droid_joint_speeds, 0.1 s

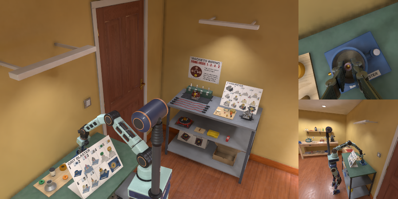R joints 19 56 8 76 -13 29 9, 707 -166 909, 33 -8 -94, -24 -97 -1, 15. Torso joints 429. Base. Camera -415 1130 2307, 32 -82 -48, -93 -37 1

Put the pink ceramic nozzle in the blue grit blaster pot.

[0.00, 0.00, 0.00, 0.00, 0.00, -0.01, 0.00, 0.77, 0.000, 0.000, 0.000, 0.00]
